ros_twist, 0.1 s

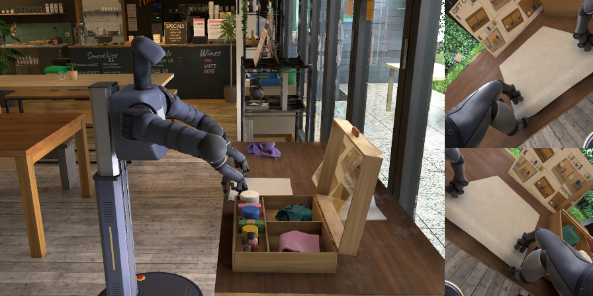R 409 -73 24, -6 0 -100, 100 6 -6, 35, tips 15 21 124, 24 71 125, 6 72 125, -10 41 63, -21 39 59. L 415 141 24, -6 1 -100, -100 8 6, 35, tips 15 -22 124, 23 -72 125, 6 -72 125, -10 -40 64, -22 -39 57. Base. Camera 472 -1739 743, -6 95 -30, 100 6 -2

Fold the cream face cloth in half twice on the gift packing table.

right_twist: {linear: {x: -0.014, y: 0.001, z: 0.002}, angular: {x: -0.01, y: 0.05, z: 0.00}}
right_gripper: {position: 0.035}
right_thumb: {thumb_x: 0.000, thumb_y: 0.000, thumb_z: 0.000}
right_index: {index_x: 0.000, index_y: 0.000, index_z: 0.000}
right_middle: {middle_x: 0.000, middle_y: 0.000, middle_z: 0.000}
right_ring: {ring_x: 0.000, ring_y: 0.000, ring_z: 0.011}
right_little: {little_x: 0.000, little_y: 0.000, little_z: 0.000}
left_twist: {linear: {x: -0.009, y: 0.005, z: 0.004}, angular: {x: 0.03, y: 0.05, z: 0.00}}
left_gripper: {position: 0.035}
left_thumb: {thumb_x: 0.000, thumb_y: 0.000, thumb_z: 0.000}
left_index: {index_x: 0.000, index_y: 0.000, index_z: 0.000}
left_middle: {middle_x: 0.001, middle_y: 0.010, middle_z: 0.000}
left_ring: {ring_x: 0.000, ring_y: 0.000, ring_z: 0.014}
left_little: {little_x: -0.003, little_y: -0.001, little_z: 0.012}
cmd_vel: {linear: {x: 0.000, y: 0.000}, angular: {z: 0.00}}
